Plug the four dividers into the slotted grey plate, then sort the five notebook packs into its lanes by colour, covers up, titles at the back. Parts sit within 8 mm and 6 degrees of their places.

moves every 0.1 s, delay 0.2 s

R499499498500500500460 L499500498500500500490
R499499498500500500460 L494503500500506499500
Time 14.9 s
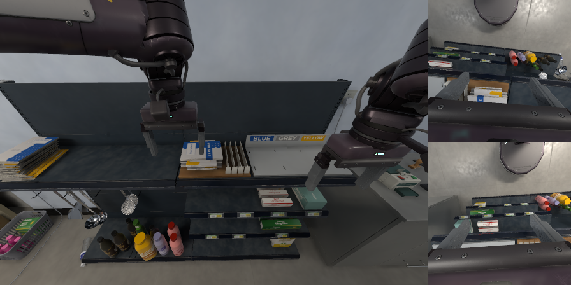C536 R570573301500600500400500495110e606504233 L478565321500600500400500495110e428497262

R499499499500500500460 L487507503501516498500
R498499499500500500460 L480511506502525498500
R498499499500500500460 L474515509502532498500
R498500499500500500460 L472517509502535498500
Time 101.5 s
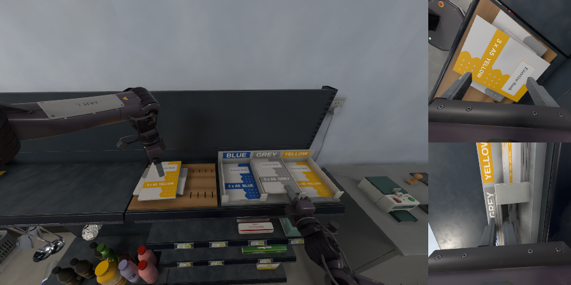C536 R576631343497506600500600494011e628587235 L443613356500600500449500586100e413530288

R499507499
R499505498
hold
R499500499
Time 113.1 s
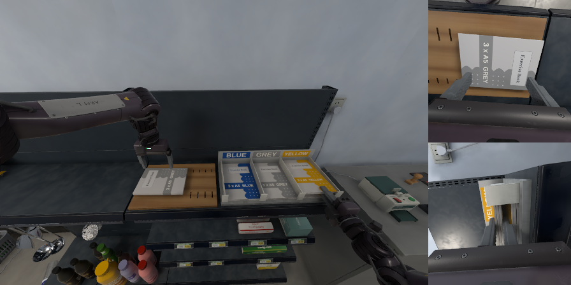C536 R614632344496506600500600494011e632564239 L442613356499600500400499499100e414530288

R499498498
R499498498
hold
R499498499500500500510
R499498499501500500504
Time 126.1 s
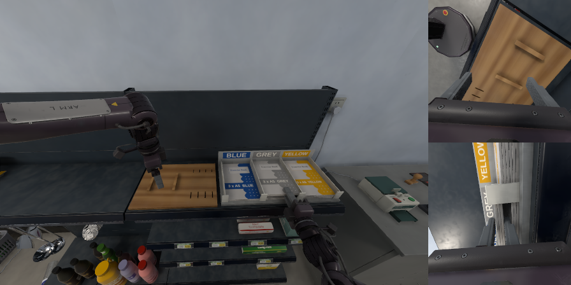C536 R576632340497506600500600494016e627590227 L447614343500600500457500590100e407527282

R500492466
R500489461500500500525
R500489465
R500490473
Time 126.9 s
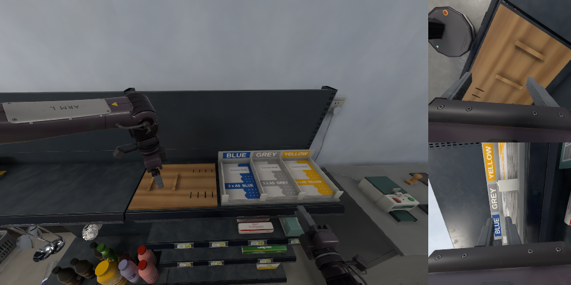C536 R577626318497507600501600493027e632575230 L447614343500600500457500590100e407527282

hold
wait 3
R499500498
hold
hold
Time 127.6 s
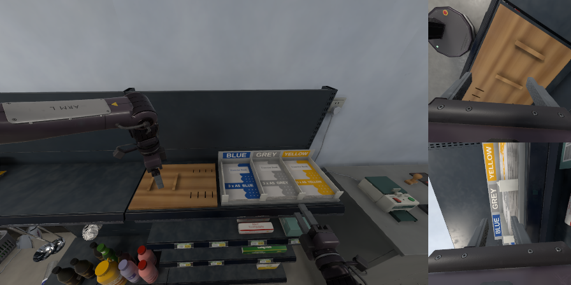C536 R577626318497506600500600494040e631576229 L447614343500600500457500590100e407527282

R499499499
hold
hold
hold
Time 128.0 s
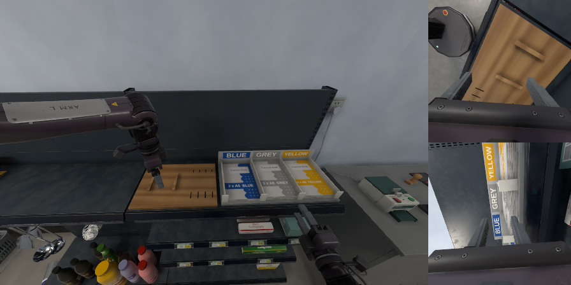C536 R577627318497506600500600494040e631576229 L447614343500600500457500590100e407527282

hold
hold
hold
hold
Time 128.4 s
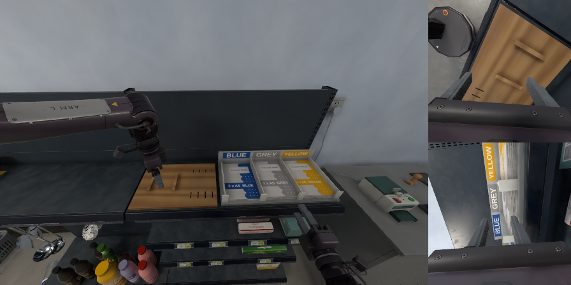C536 R576627318497506600500600494040e631576229 L447614343500600500457500590100e407527282

done
